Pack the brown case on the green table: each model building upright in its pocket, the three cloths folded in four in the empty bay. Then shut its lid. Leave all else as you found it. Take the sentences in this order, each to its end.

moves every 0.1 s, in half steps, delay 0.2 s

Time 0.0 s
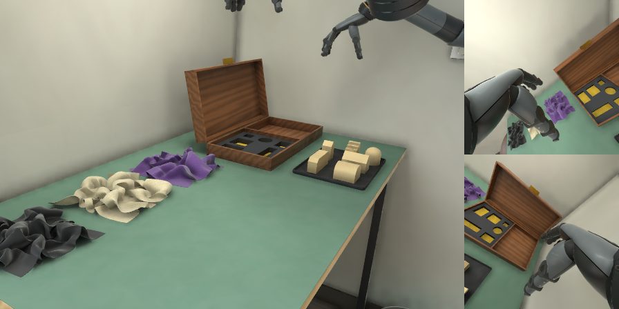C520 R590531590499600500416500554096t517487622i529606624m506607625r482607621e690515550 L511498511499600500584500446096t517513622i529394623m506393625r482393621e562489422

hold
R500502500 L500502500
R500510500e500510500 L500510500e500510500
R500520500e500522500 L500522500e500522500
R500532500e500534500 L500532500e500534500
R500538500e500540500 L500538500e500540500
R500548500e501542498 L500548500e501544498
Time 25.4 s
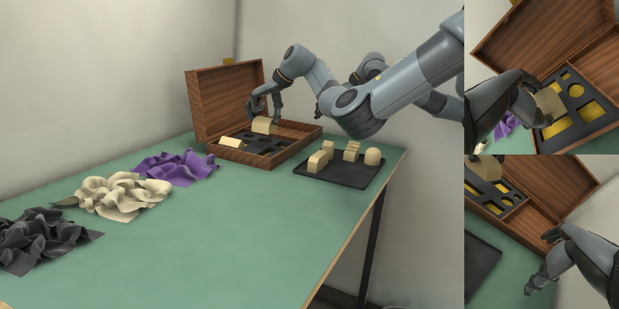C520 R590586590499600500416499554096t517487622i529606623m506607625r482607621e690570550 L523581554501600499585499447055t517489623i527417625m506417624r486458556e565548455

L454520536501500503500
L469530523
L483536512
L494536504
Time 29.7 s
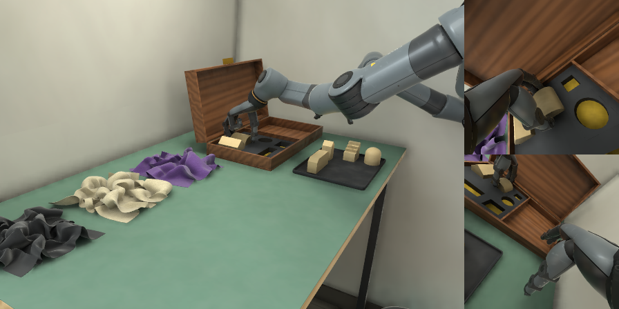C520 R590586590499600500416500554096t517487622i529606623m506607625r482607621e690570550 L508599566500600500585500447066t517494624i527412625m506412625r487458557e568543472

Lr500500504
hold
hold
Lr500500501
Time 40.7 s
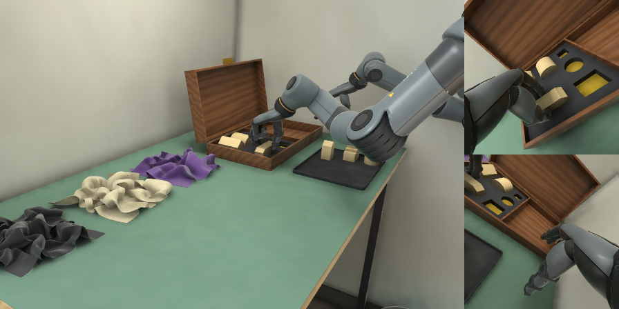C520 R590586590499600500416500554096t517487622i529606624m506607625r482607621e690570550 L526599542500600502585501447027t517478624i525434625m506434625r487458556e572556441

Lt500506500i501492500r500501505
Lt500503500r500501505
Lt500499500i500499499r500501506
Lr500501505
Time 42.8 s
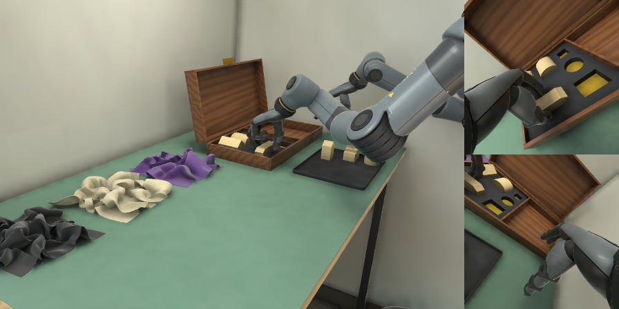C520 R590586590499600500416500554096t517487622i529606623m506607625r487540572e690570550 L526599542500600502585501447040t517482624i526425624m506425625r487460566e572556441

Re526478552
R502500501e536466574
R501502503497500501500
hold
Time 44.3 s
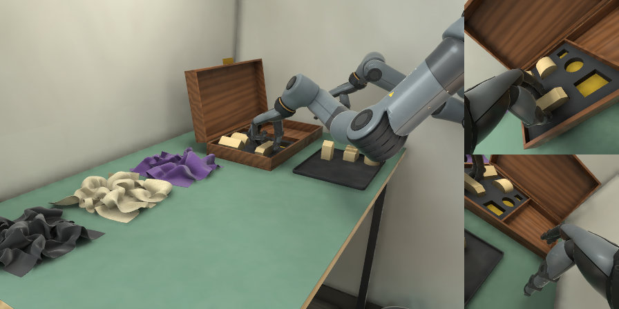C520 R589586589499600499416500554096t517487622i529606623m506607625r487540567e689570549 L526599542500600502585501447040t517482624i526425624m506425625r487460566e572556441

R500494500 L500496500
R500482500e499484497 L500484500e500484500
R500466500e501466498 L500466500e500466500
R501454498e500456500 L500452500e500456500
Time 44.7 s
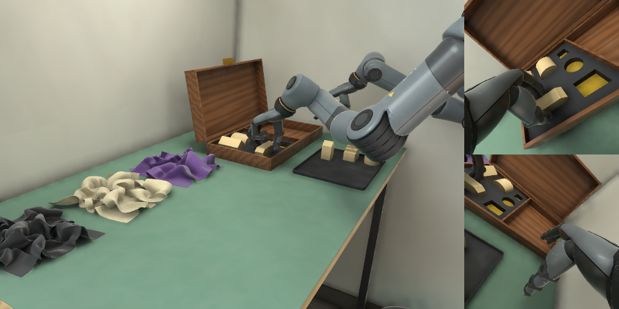C520 R589586589499600499416500554096t517487622i529606623m506607625r487540567e689570549 L526599542500600502585501447040t517482624i526425624m506425625r487460566e572556441

R501448498e497458501 L501446498e498456499
R500450500e497458501 L500450500e498456499
R500456500e500458500 L500458500e500458500
R500460500e502458501 L500462500e500460500
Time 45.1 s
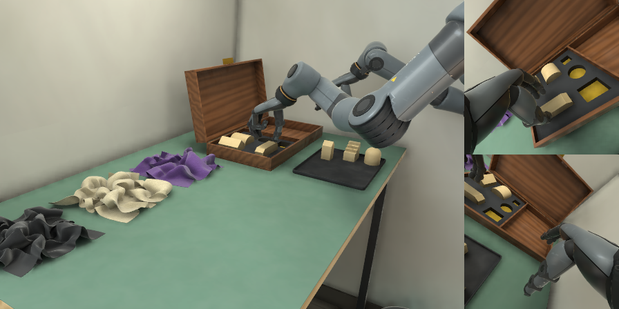C520 R590576589499600499416500554096t517487622i529606623m506607625r487540567e688562549 L526589542500600502585501447040t517482624i526425624m506425625r487460566e571548441

R500464500e503460499 L500464500e500460500
R500476500e504462495 L500474500e503464499
hold
hold
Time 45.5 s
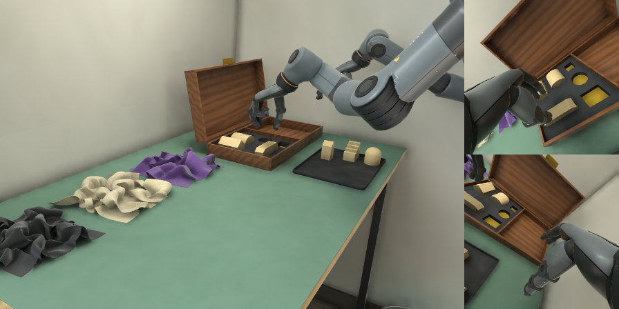C520 R589567589499600499416500554096t517487622i529606623m506607625r487540567e688553549 L526580542500600502585501447040t517482624i526425624m506425625r487460566e571539441

hold
hold
hold
hold
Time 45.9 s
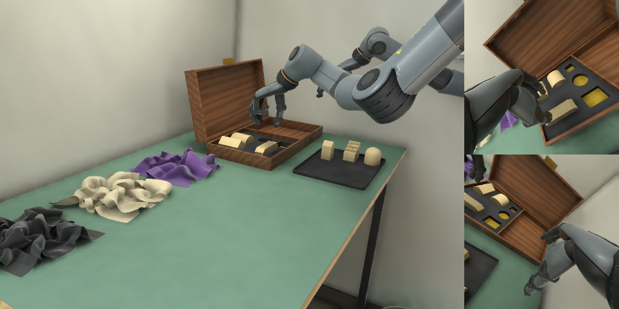C520 R589566589499600499416500554096t517487622i529606623m506607625r487540567e689551549 L526579542500600502585501447040t517482624i526425624m506425625r487460566e572536441

B500500505
R500498500 B500500512
B500500520
L499500497 B500500528
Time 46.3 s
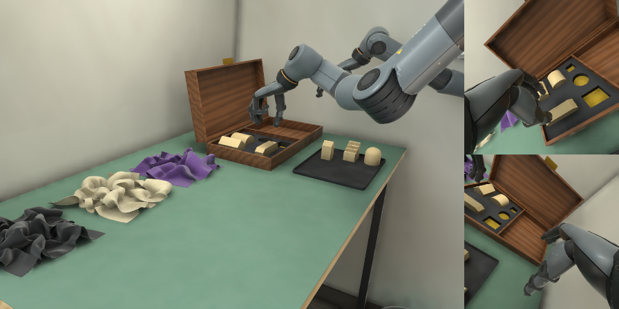C520 R589566589499600499416500554096t517487622i529606623m506607625r487540567e689551549 L525579541500600502585501448040t517482624i526425624m506425625r487460566e572536440

R499500497 B500500535
R499500497 B500500541
B500500546
R498498499 B500500553
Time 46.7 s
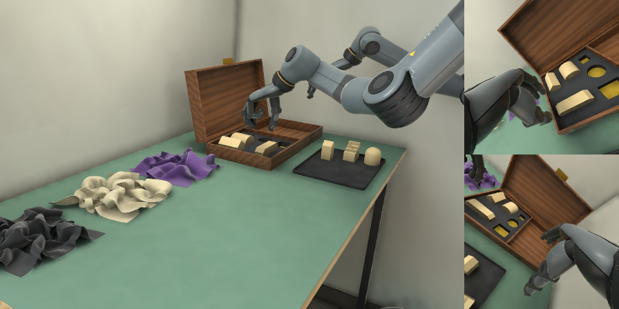C520 R579566581499600499411500546096t517487622i529606623m506607625r487540567e683551550 L520579528499600502590501456040t517482624i526425624m506425625r487460566e575536433

L499500497 B500500559
B500500563
B500500568
R501500498 B500500572
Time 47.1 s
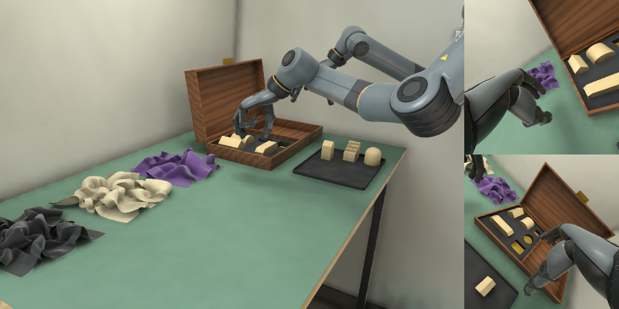C520 R562566566499600498405500531096t517487622i529606623m506607625r487540567e670551552 L513579503499600501596501471040t517482624i526425624m506425625r487460566e582536420

B500500576
L501498498 B500500579
B500500582
B500500584
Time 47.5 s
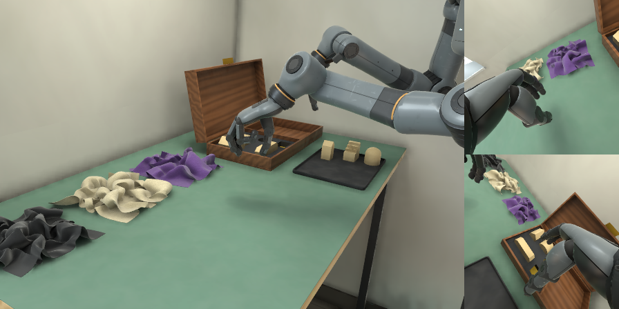C520 R545566541500600498400500509096t517487622i529606623m506607625r487540567e654551552 L511579470499600501600501493040t517482624i526425624m506425625r487460566e596536404

B500500585
B500500585
B500500585
B500500584
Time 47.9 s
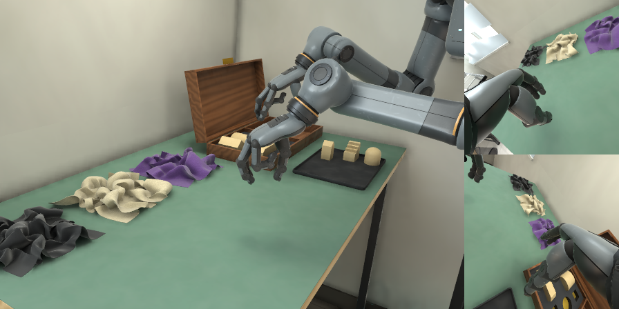C520 R532566509500600498401500484096t517487622i529606623m506607625r487540567e635551547 L517579431499600501598501518040t517482624i526425624m506425625r487460566e616536389

B500500582
B500500579
R500500500 B500500577
B500500574
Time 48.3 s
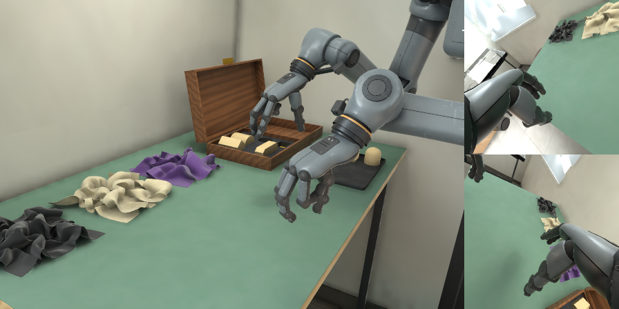C520 R528566476501600499408500460096t517487622i529606623m506607625r487540567e618551538 L533579396498600501591501542040t517482624i526425624m506425625r487460566e639536380

B500500569
B500500564
L499500502 B500500559
B500500554
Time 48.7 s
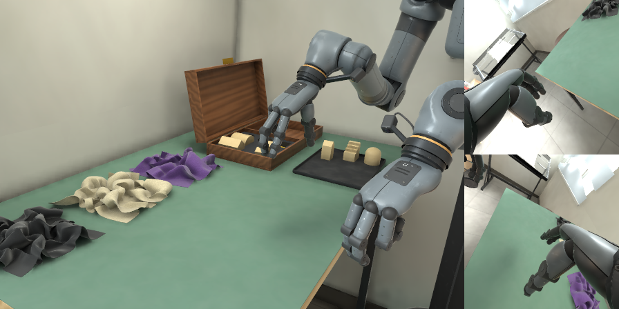C520 R531566446501600499419500441096t517487622i529606623m506607625r487540567e606551526 L553579369498600500580501560040t517482624i526425624m506425625r487460566e661536376

R499500502 B500500547
B500500541
L499498502 B500500534
B500500528
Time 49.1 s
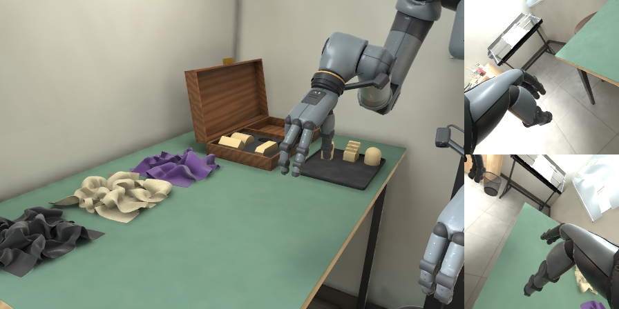C520 R538566426501600499429500429096t517487622i529606623m506607625r487540567e598551515 L571579353498600500569501572040t517482624i526425624m506425625r487460566e678536377

R499498502 B500500521
L499500502 B500500513
R498500504 L497500501 B500500505
B504500501
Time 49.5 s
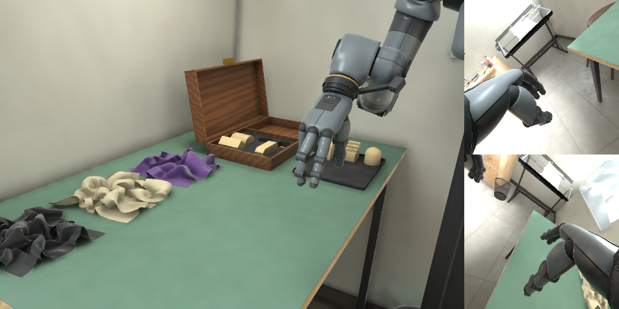C520 R542566416501600499435500424096t517487622i529606623m506607625r487540567e595551509 L581579347498600500563501577040t517482624i526425624m506425625r487460566e686536379

B512500500
L498502499 B522500500
B532500499
B542500500
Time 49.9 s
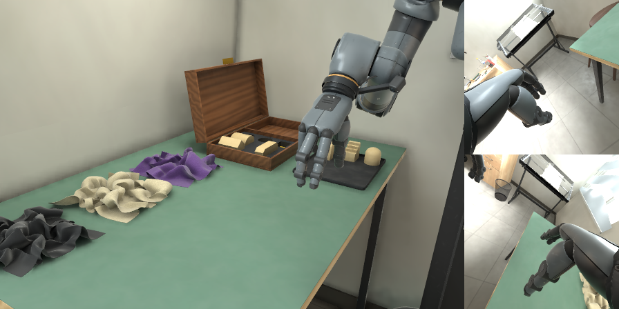C520 R540566414501600498436499424096t517487622i529606623m506607625r487540567e593551507 L579578344498600499563502578040t517482624i526425624m506425625r487460566e686536378

B550500500
B556500500
B561500500
B564500501
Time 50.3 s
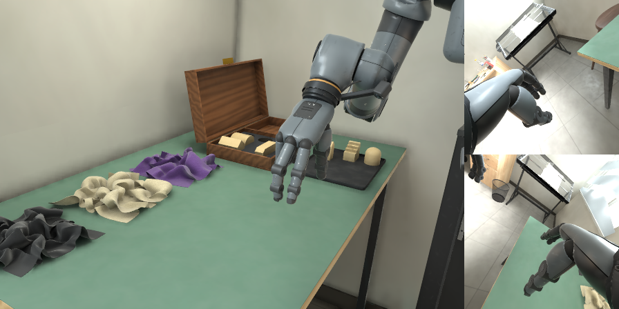C520 R528566399501600499436500424096t517487622i529606623m506607625r487540567e582551494 L567579329498600500563501578040t517482624i526425624m506425625r487460566e675536364

B567500501
B568500501
B567500501
B564500501
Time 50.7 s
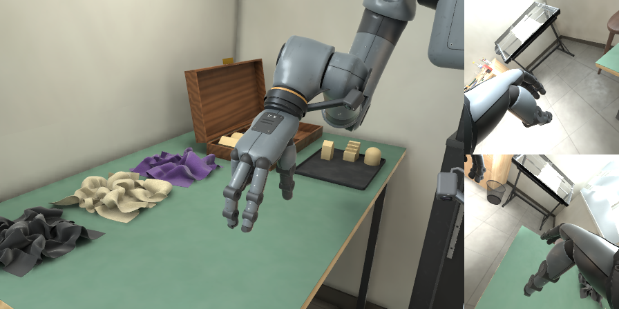C520 R509566376501600499436500423096t517487622i529606623m506607625r487540567e564551473 L549579307498600500563501578040t517482624i526425624m506425625r487460566e657536343

B559500500
B554500500
B547500500
B539500500
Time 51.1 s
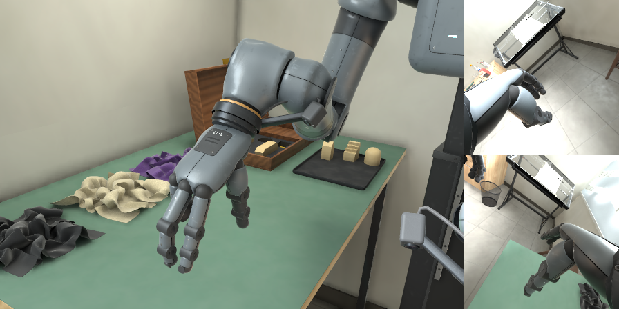C520 R492566355501600499436500423096t517487622i529606623m506607625r487540567e546551451 L531579286498600500563501578040t517482624i526425624m506425625r487460566e639536322

B530500500
B520500500
B510500500
R505496504 B502500498
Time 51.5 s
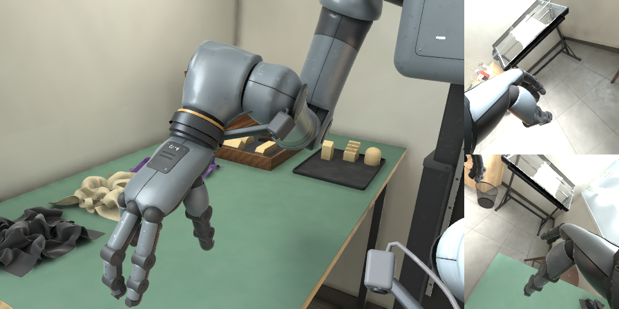C520 R482567343501600499436500423096t517487622i529606623m506607625r487540567e535551437 L521579274499600500563501578040t517482624i526425624m506425625r487460566e628536308

B499500492
B499500484
B500500476
R496502500 B500500468
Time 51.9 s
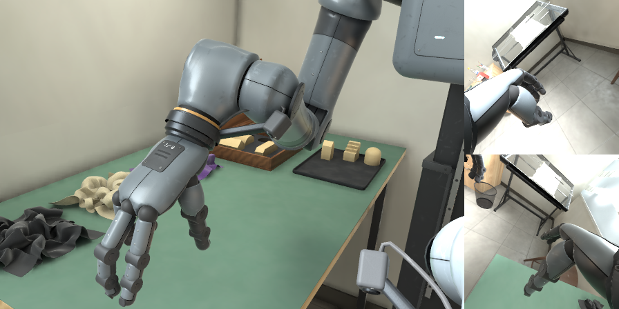C520 R481566344501600499435500424096t517487622i529606623m506607625r487540567e534551436 L519579274498600500564501577040t517482624i526425624m506425625r487460566e626536306

L497502501 B500500462
B500500455
B500500450
R501500503 L499498502 B500500444
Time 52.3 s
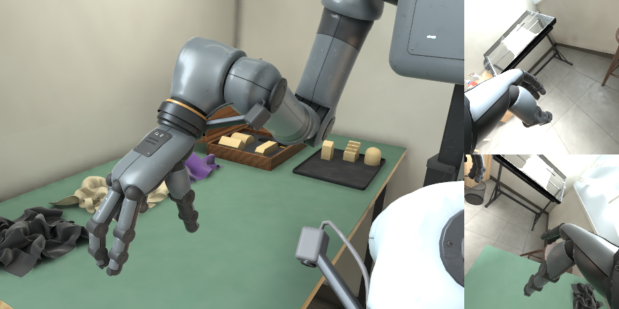C520 R475566356501600499428500431096t517487622i529606623m506607625r487540567e537551442 L506579283498600500571501570040t517482624i526425624m506425625r487460566e617537305

B500500439
B500500434
L499500502 B500500430
B500500425
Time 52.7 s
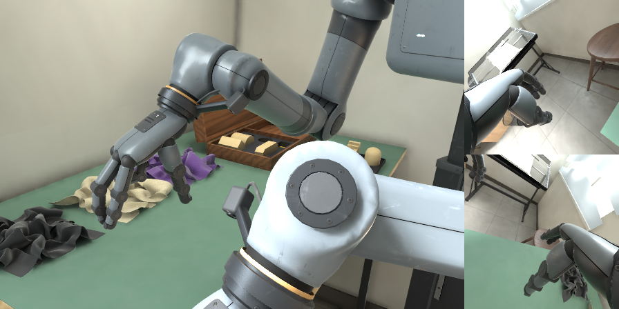C520 R469566380501600499417500445096t517487622i529606623m506607625r487540567e545551453 L487579302498600500582501557040t517482624i526425624m506425625r487460566e600536304

B500500421
R501500503500502500500 B500500419
B500500417
B500500416
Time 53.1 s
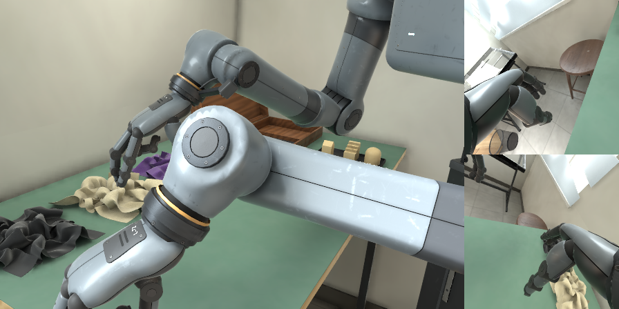C520 R467566410500600498406500465096t517487622i529606623m506607625r487540567e557551465 L467579331498600501593501537040t517482624i526425624m506425625r487460566e579536307

R500498500 B500500415
B500500414
B500500415
B500500417
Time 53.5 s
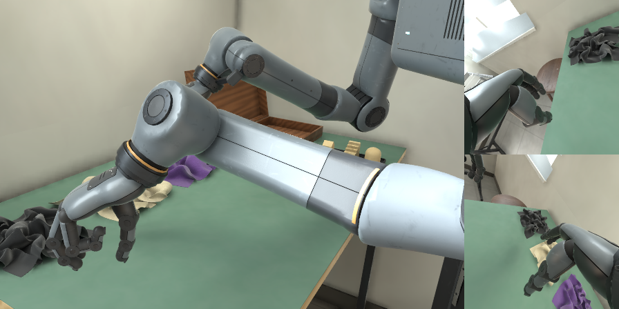C520 R474566444500600498400500490096t517487622i529606623m506607625r487540567e574551474 L454579367499600501599501512040t517482624i526425624m506425625r487460566e556536316

B500500420
B500500423
R501500498 B500500426
B500500430
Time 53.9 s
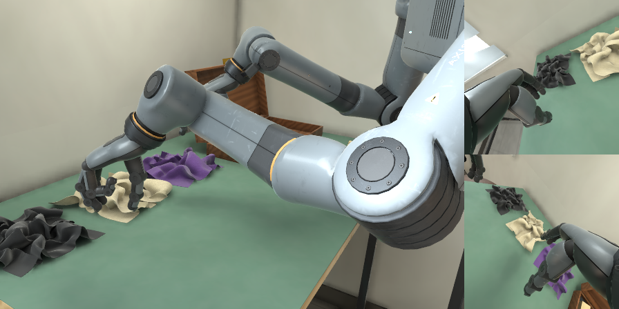C520 R488566475500600498401500515096t517487622i529606623m506607625r487540567e593551479 L450579405499600501599501488040t517482624i526425624m506425625r487460566e536536331

B500500434
B500500440
B500500445
B500500451
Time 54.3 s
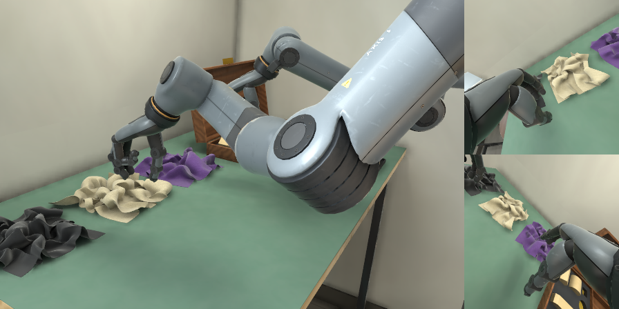C520 R506566497499600498406500535096t517487622i529606623m506607625r487540567e609551479 L454579437499600501595501467040t517482624i526425624m506425625r487460566e522536347

L499500497 B500500458
R499500497 B500500464
B500500471
R498498499 B500500479
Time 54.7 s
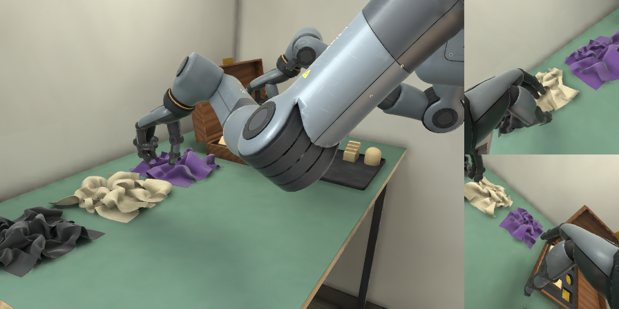C520 R520566510499600499412500548096t517487622i529606623m506607625r487540567e621551477 L460579458500600501589501454040t517482624i526425624m506425625r487460566e514536360

B500500487
R498500499502498501500 L499500497 B500500494
hold
R499500497500500500500
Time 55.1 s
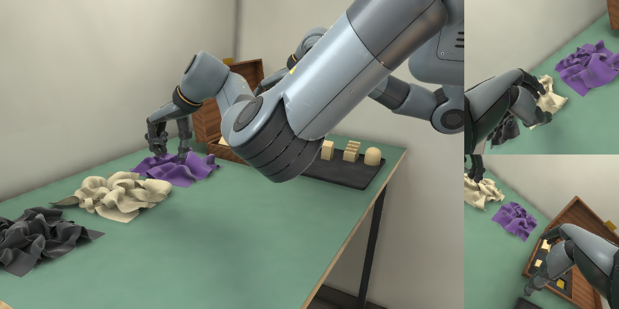C520 R526566515499600499415500553096t517487622i529606623m506607625r487540567e626551476 L463579466500600502586501449040t517482624i526425624m506425625r487460566e512536366

hold
hold
R509502504500504500500t500501500i500499500m500499500
R521502508500510500500t500506502i499494501m500493500
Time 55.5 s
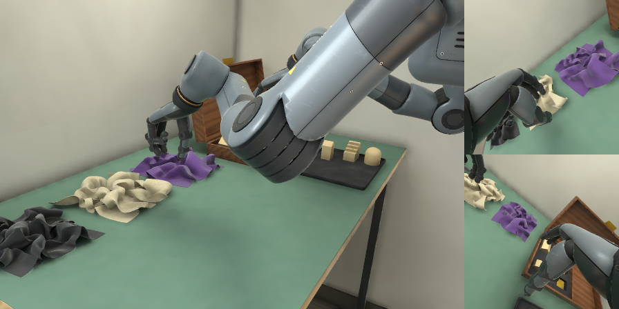C520 R526566514499600499415499553096t517487622i529606623m506607625r487540567e626551476 L463579466500600502586501449040t517482624i526425624m506425625r487460566e512537366

R532504513500514500500t500512502i499489501m500488500
R541508517500518500500t500514502i499486501m500488500
R553510523500524500500t500511500i499495500m500490500
R562510527500530500500t500502499i500495500m500495500
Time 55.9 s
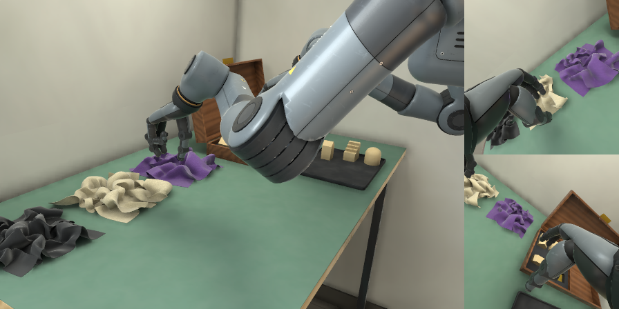C520 R531567516499600499420500559085t517496624i528597625m506598625r487540567e629551474 L463579466500600502586501449040t517482624i526425624m506425625r487460566e512537366

R569510528501532498500t500501499m500497500
R570512529501532498500t500502500m500498500
R571512531501534498500t500508501i500496500m500495500r500501498
R573512532501534498500t500501500i500499500m500499500r500501500
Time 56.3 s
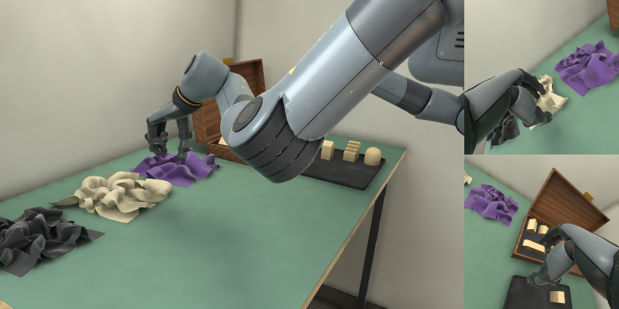C520 R545569522499600499435500576072t517502623i528590625m506591625r487540567e636550467 L463579466500600502586501449040t517482624i526425624m506425625r487460566e512537366

R571512531501534498500i500501500m500501500e532490475
R571512531501534498500r500500501e535488486
R571512531501534498500e537486491 L502500501
R571512531500532500500e527490484
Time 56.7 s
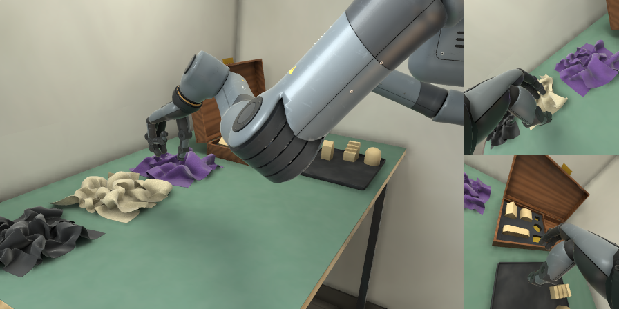C520 R561572529499600500457500590069t517504624i527589625m506589625r487541567e643549460 L463579466500600502586501449040t517482624i526425624m506425625r487460566e512536366

R571512531500532500500e517492477
R570514526501534498500e518490484 L498500499
R570518520501534498500e527486489
R570522515501534498500e528486482
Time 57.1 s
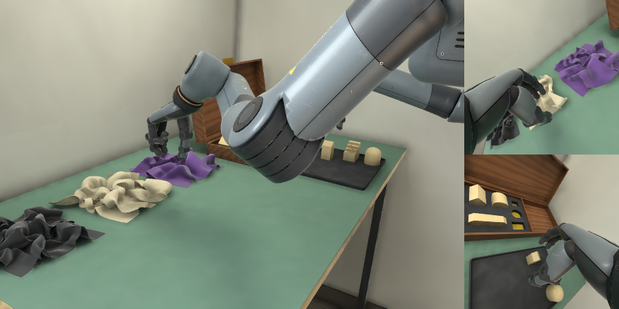C520 R577575536499600500481500598070t517504623i528590625m506590625r487541567e649546456 L464579466500600502586501449040t517482624i526425624m506425625r487460566e512537366

R571526509500534500500e525486479
R570528506500532500500e531482486
R570526506501532498500e525484485
R565524506501530498500e511490481
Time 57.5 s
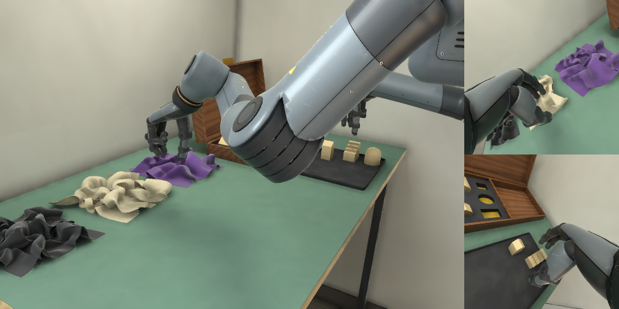C520 R592580539500600500506500600070t517504623i528590625m506590625r487541567e655543453 L463579466500600502586501449040t517482624i526425624m506425625r487460566e512537366

R555520506500526500500e510490487
R547518504500522500500e511492492
R534514503500518500500e510492498
R523508502500512500500e510492502
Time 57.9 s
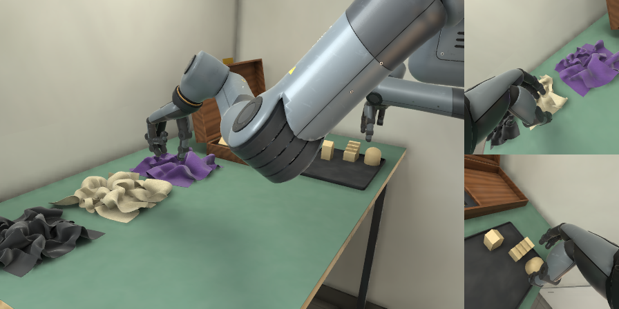C520 R606585540500600500527500596070t517504623i528590625m506590625r487541567e659540449 L463579466500600502586501449040t517482624i526425624m506425625r487460566e512537366

R513504501e507496503
Re503500504
hold
hold
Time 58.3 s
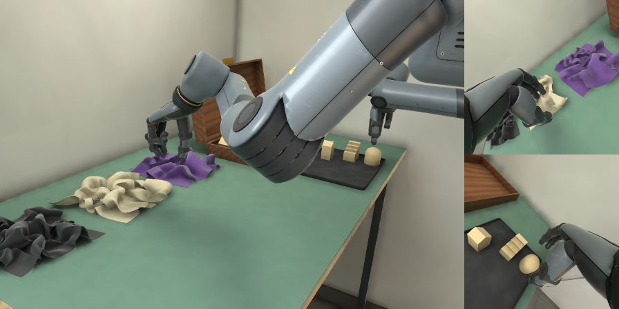C520 R610587540500600500534500594070t517504623i528590625m506590625r487541567e661539449 L463579466500600502586501449040t517482624i526425624m506425625r487460566e512537366

R501506503
R504516506
R506524507
R504528506
